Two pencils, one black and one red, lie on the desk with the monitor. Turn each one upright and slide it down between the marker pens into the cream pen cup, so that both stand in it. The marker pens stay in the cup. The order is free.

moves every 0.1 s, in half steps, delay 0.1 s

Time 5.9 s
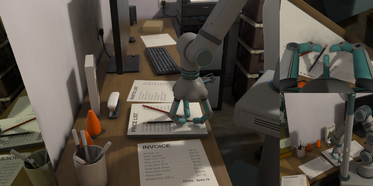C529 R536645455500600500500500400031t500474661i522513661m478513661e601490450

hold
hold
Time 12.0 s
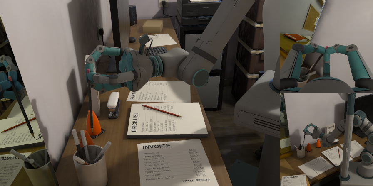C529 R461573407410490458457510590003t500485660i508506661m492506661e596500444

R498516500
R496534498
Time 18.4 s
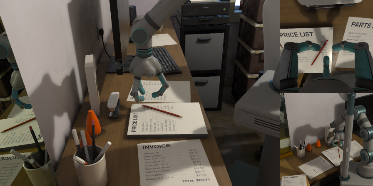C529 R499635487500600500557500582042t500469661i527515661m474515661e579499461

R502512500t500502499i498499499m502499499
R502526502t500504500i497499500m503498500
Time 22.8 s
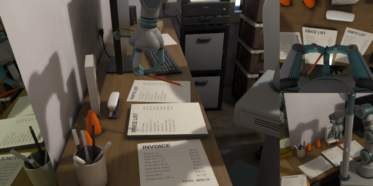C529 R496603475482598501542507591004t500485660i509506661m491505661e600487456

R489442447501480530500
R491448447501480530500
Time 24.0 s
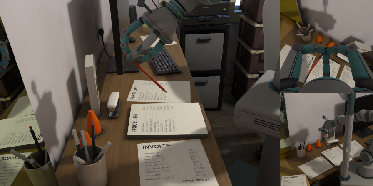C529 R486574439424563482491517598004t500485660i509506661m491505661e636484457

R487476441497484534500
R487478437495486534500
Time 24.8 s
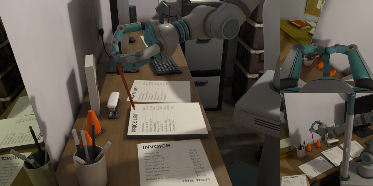C529 R478564411409517463464508593004t500485660i509506661m491505661e628487456

R477500420503490536500
R473508413505492535500
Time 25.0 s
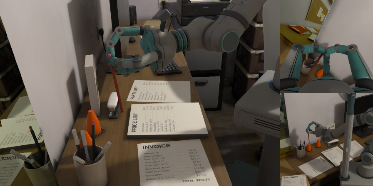C529 R476563403409506460460502592004t500485660i509506661m491505661e621488452

R473522417508496527500
R474536428511498517500
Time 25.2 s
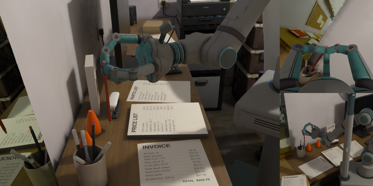C529 R473564393409496458458495591004t500485660i509506661m491505661e612491447

R480540452509498509500
R488534475506498503500
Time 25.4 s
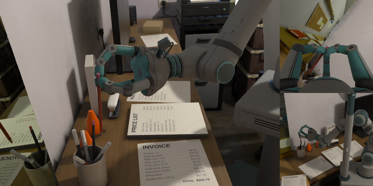C529 R470569385410493457458488590004t500485660i509506661m491505661e602496439

R495522490
hold
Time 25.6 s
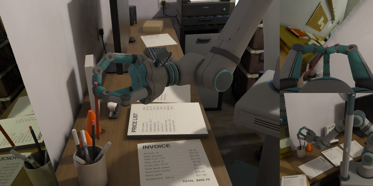C529 R469572384410493457458487590004t500485660i509506661m491505661e601497438

hold
hold
R498516502500502502500
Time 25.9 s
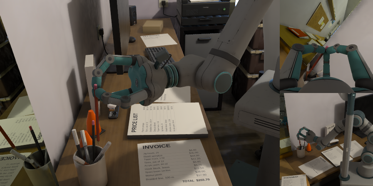C529 R469572384410493457458487590004t500485660i509506661m491505661e600497438

R496534502500504502500
R494554501500506500500
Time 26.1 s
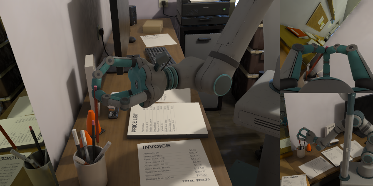C529 R469575384410493457459487590004t500485660i509506661m491505661e599498437

R492562501500508502500
R492570505
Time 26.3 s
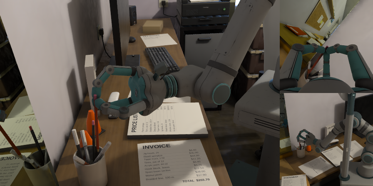C529 R468581384409492460461487591004t500485660i509506661m491505661e595501435

R493568507
R493564507
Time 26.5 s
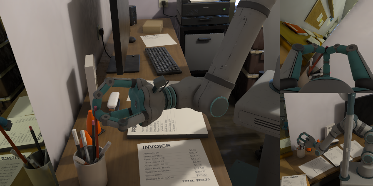C529 R467588385408492461462486592004t500485660i509506661m491505661e591505431

R494560505
R495556506
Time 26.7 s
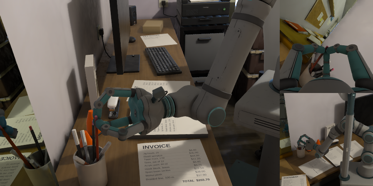C529 R466595386408492461462486592004t500485660i509506661m491505661e586510429

R496550504
R496540504
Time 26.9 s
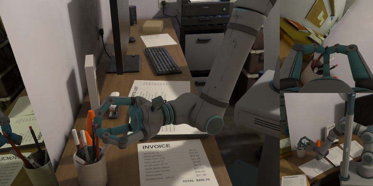C529 R466601386408492461462486592004t500485660i509506661m491505661e583514427

R498534504
R498526502
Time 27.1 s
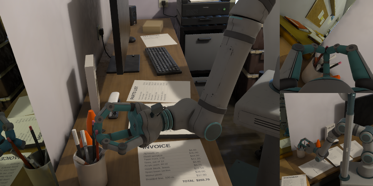C529 R465606387408492461462486592004t500485660i509506661m491505661e580517426

R498520502
R500510502
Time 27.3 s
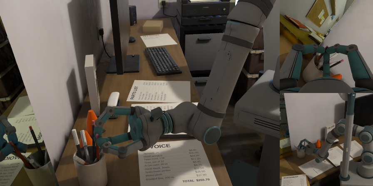C529 R465609387408492461462486592004t500485660i509506661m491505661e578520425

R500504502
hold
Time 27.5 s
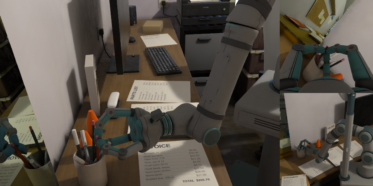C529 R465609387408492461462486592004t500485660i509506661m491505661e578520425

R500500500
Ri496497497
R502502500t500498499i501500498m499500498
Rt500490501i511506500m489506500
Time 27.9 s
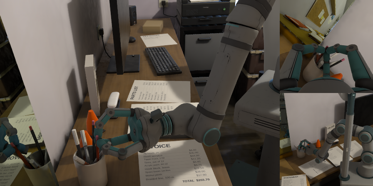C529 R465609387408492461462486592004t500485660i509506661m491505661e578520425

R502502500t500485501i517509500m483510500
R502500498i515509501m484509501
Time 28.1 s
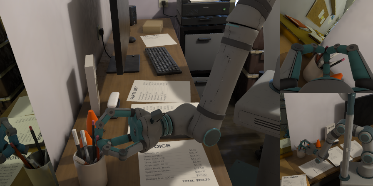C529 R465610387408492461462486592017t500479661i514509660m486508660e578521425

hold
R502496500
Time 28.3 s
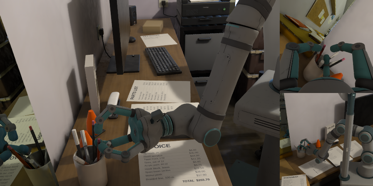C529 R465610387408492461462486592035t500471661i523513660m477513660e578521425

R504484500
R508470499
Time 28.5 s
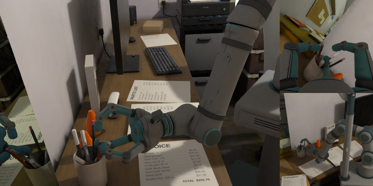C529 R465609387408492461462486592041t500470661i526515661m474515661e578520425

R514454499
R526444502
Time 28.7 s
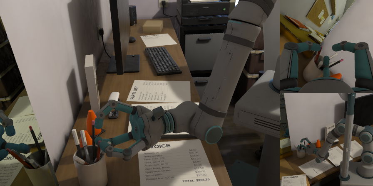C529 R467605387408492461462486592042t500469661i526516661m473516661e582516426

R545438510
R565440518
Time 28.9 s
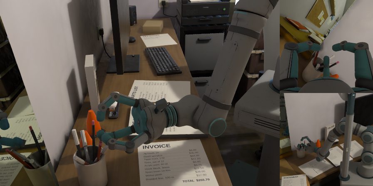C529 R469600387408492461462486592042t500469661i526516661m473516661e584513427

R570450522
R566464524
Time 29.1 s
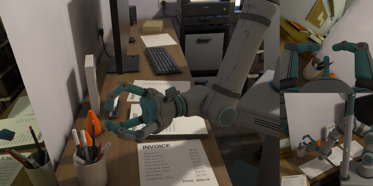C529 R476594389408492461462486592042t500469661i526516661m473516661e591507431

R552478521
R537486513
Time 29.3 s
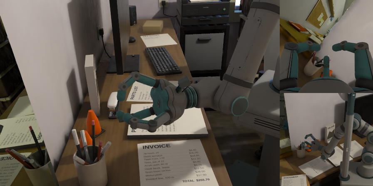C529 R485589392408492461462486592042t500469661i526516661m473516661e600501435

R520494506
R506498503
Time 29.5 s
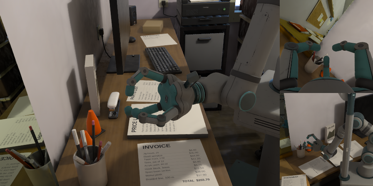C529 R488588393408492461462486592042t500469661i526516661m473516661e601500436

hold
hold
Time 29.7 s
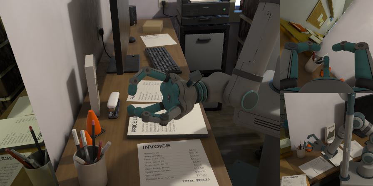C529 R488588393408492461462486592042t500469661i526516661m473516661e602500436

hold
hold
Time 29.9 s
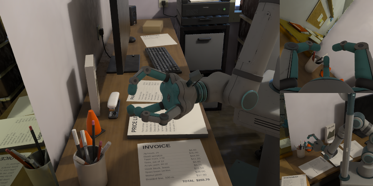C529 R488588393408492461462486592042t500469661i526516661m473516661e602500436

hold
hold
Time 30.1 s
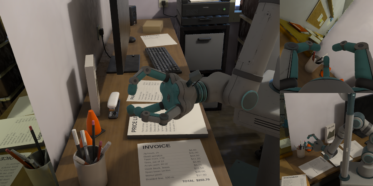C529 R488588393408492461462486592042t500469661i526516661m473516661e602500436

hold
hold
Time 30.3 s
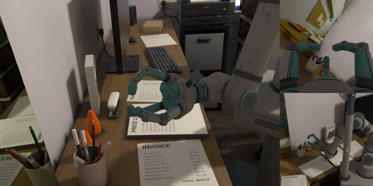C529 R488588393408492461462486592042t500469661i526516661m473516661e602500436

done
